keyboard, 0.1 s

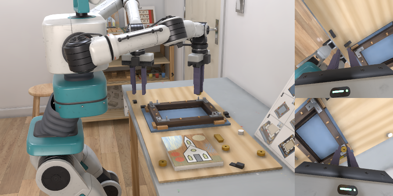R 207 481 1444, 0 100 0, 51 0 86, 23. L -48 481 1449, 0 100 0, 96 0 -27, 32. Base. Camera 1350, -1 33 94, 100 3 0

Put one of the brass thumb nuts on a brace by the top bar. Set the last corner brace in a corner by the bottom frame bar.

R> f1 x23
